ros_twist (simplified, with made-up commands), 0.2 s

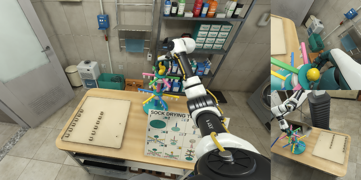R 545 -519 362, 0 0 -100, 99 17 0, 32, tips 11 23 124, 25 70 125, 7 70 125, -10 42 58, -22 41 53. Base. Head -30 42. Camera 65 -49 790, 64 -37 -67, -50 -87 0

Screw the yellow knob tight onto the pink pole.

twist: {linear: {x: 0.002, y: 0.001, z: 0.000}, angular: {x: 0.00, y: 0.00, z: 0.02}}
gripper: {position: 0.033}
thumb: {thumb_x: 0.008, thumb_y: 0.000, thumb_z: 0.000}
index: {index_x: -0.005, index_y: 0.005, index_z: 0.000}
middle: {middle_x: -0.005, middle_y: 0.004, middle_z: 0.000}
ring: {ring_x: 0.000, ring_y: -0.006, ring_z: 0.017}
little: {little_x: 0.005, little_y: -0.007, little_z: 0.019}
cmd_vel: {linear: {x: 0.000, y: 0.000}, angular: {z: 0.00}}
head: {pan: 0.00, tilt: 0.00}
